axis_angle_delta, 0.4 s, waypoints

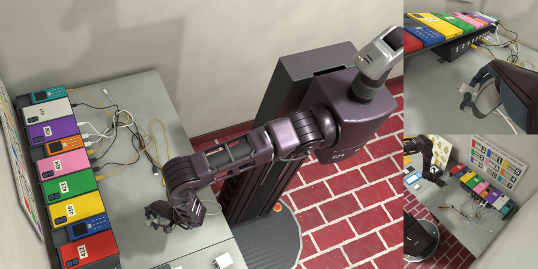R 4 -519 69, 10 -41 -91, -97 -24 0, 6, tips 16 26 90, 15 50 92, 5 38 53, -9 35 48, -18 35 43. Base. Camera 481 -714 1450, -45 29 -84, 37 92 12

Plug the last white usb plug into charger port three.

position: 0.3 0.1 0.1; rotation: 0.90 0.43 -0.03 0.2; gripper: 0.0; thumb: 0.1 0.4 -0.1; index: 0.1 -0.4 -0.2; middle: 0.0 0.0 0.0; ring: 0.0 0.1 -0.1; little: 0.0 0.0 0.0
base: -2.3 -1.5 -1.9
